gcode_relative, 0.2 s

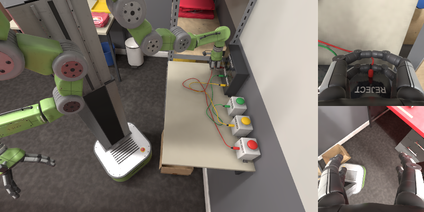R 191 -391 90, 59 14 -79, 15 -99 -7, 126, tips 18 -74 147, 18 74 147, -18 74 147, -18 -74 147. L 213 751 32, 7 7 -99, -70 71 0, 0, tips 18 7 129, 18 -4 128, -18 -9 131, -18 10 131. Base. Camera 602 -109 776, -42 39 -82, 65 76 2

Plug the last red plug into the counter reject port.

T1 G91 G1 X1.1 Y0.8 Z0.1
T2 G91 G1 X-1.4 Y-1.6 Z-0.8
T2 M100 (thumb) 0.0 -1.3 -1.0
T2 M100 (index) 0.0 2.0 -1.9
T2 M100 (middle) 0.0 1.2 -1.6
T2 M100 (ring) 0.0 -2.0 -1.6
M100 (base) 0.2 0.3 -0.1
